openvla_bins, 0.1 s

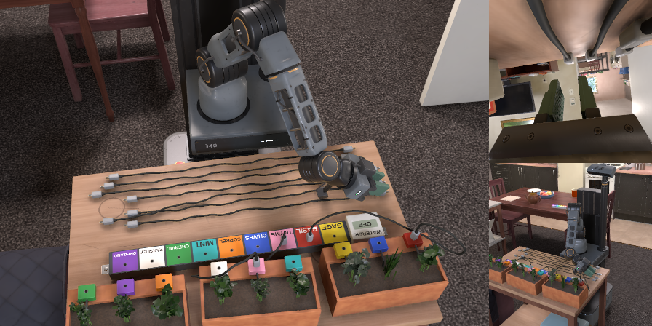R 323 50 1319, 83 22 51, -17 -77 61, 24. Base. Camera 1886, 0 -61 -79

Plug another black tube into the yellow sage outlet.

129 130 133 128 127 128 66 128 128 128
